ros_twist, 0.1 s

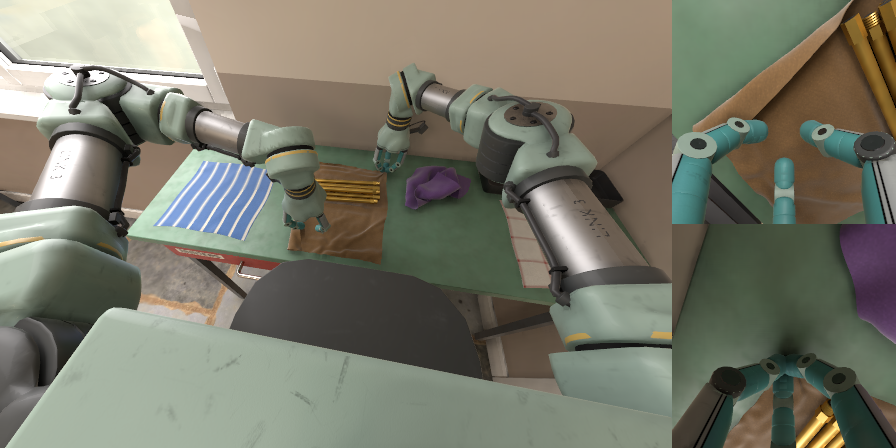R 653 -49 759, 3 1 -100, -100 -2 -3, 0, tips 0 -5 148, 5 4 147, -9 4 148. L 396 129 783, 15 0 -99, 99 1 15, 32, tips 0 24 147, 21 -12 146, -21 -12 147. Base. Head 10 56. Camera 96 13 1243, 55 10 -83, 17 -99 0

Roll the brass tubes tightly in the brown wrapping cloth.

right_twist: {linear: {x: 0.000, y: 0.000, z: 0.000}, angular: {x: 0.00, y: 0.00, z: 0.00}}
right_gripper: {position: 0.049}
right_thumb: {thumb_x: 0.000, thumb_y: 0.000, thumb_z: 0.000}
right_index: {index_x: 0.000, index_y: 0.000, index_z: 0.000}
right_middle: {middle_x: 0.000, middle_y: 0.000, middle_z: 0.000}
left_twist: {linear: {x: -0.031, y: 0.013, z: -0.007}, angular: {x: 0.00, y: 0.03, z: -0.02}}
left_gripper: {position: 0.032}
left_thumb: {thumb_x: 0.000, thumb_y: 0.000, thumb_z: 0.000}
left_index: {index_x: 0.000, index_y: 0.000, index_z: 0.000}
left_middle: {middle_x: 0.000, middle_y: 0.000, middle_z: 0.000}
cmd_vel: {linear: {x: 0.000, y: 0.000}, angular: {z: 0.00}}
head: {pan: 0.00, tilt: 0.00}
